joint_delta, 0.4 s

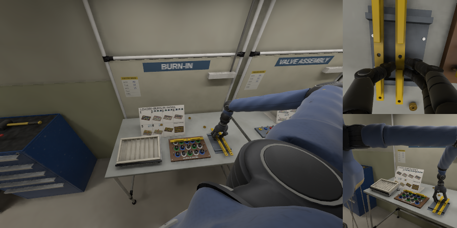R joints 85 93 -121 97 -55 -4 32, 414 -802 35, 0 1 -100, 50 87 0, 16, tips 0 -20 176, 15 18 178, -15 20 178. Torso joints 922. Base. Camera 123 -63 888, 62 -45 -64, -59 -81 0

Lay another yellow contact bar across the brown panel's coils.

R510519549544438486413486t500518493i500487495m500486495
